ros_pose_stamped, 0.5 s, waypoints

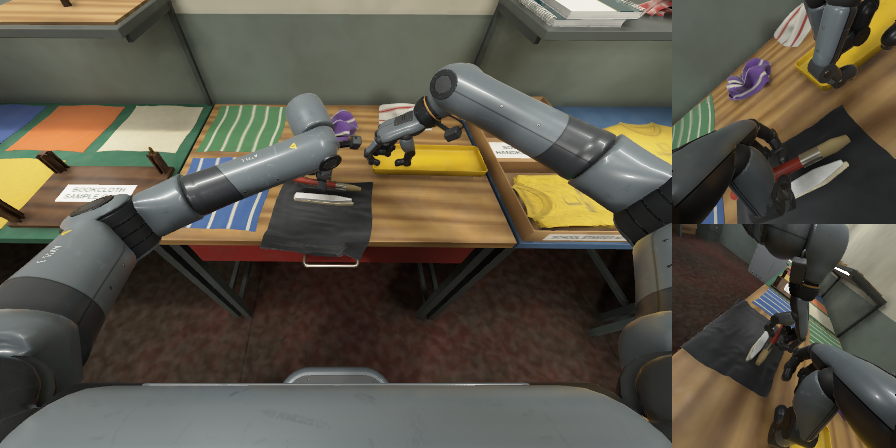R 610 -128 869, 0 0 -100, 20 98 0, 19, tips 17 21 107, 26 71 109, 6 44 75, -13 40 66. L 585 30 816, -30 0 -95, -95 2 30, 5, tips 17 -30 108, 25 -59 109, 6 -44 65, -13 -42 58. Base. Head 0 55. Camera 122 0 1304, 57 0 -82, 0 -100 0
right_pose: {position: {x: 0.6103, y: -0.1277, z: 0.8691}, orientation: {x: 0.100, y: 0.995, z: 0.002, w: 0.002}}
right_gripper: {position: 0.0195}
right_thumb: {thumb_x: 0.0174, thumb_y: 0.0215, thumb_z: 0.1073}
right_index: {index_x: 0.0262, index_y: 0.0713, index_z: 0.1090}
right_middle: {middle_x: 0.0056, middle_y: 0.0436, middle_z: 0.0749}
right_ring: {ring_x: -0.0131, ring_y: 0.0403, ring_z: 0.0663}
left_pose: {position: {x: 0.5853, y: 0.0304, z: 0.8160}, orientation: {x: 0.691, y: -0.707, z: -0.108, w: 0.108}}
left_gripper: {position: 0.0047}
left_thumb: {thumb_x: 0.0169, thumb_y: -0.0302, thumb_z: 0.1076}
left_index: {index_x: 0.0250, index_y: -0.0587, index_z: 0.1086}
left_middle: {middle_x: 0.0056, middle_y: -0.0440, middle_z: 0.0652}
left_ring: {ring_x: -0.0134, ring_y: -0.0416, ring_z: 0.0580}
base: {forward: 0.0000, left: 0.0000, turn_left: 0.000}
head: {pan: -0.001, tilt: 0.959}

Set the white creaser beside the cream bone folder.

right_pose: {position: {x: 0.6102, y: -0.1277, z: 0.8691}, orientation: {x: 0.101, y: 0.995, z: 0.002, w: 0.002}}
right_gripper: {position: 0.0191}
right_thumb: {thumb_x: 0.0175, thumb_y: 0.0214, thumb_z: 0.1073}
right_index: {index_x: 0.0261, index_y: 0.0709, index_z: 0.1089}
right_middle: {middle_x: 0.0056, middle_y: 0.0438, middle_z: 0.0744}
right_ring: {ring_x: -0.0133, ring_y: 0.0399, ring_z: 0.0658}
left_pose: {position: {x: 0.5857, y: 0.0316, z: 0.8022}, orientation: {x: 0.694, y: -0.703, z: -0.107, w: 0.108}}
left_gripper: {position: 0.0000}
left_thumb: {thumb_x: 0.0177, thumb_y: -0.0338, thumb_z: 0.1063}
left_index: {index_x: 0.0251, index_y: -0.0555, index_z: 0.1075}
left_middle: {middle_x: 0.0056, middle_y: -0.0440, middle_z: 0.0651}
left_ring: {ring_x: -0.0133, ring_y: -0.0417, ring_z: 0.0579}
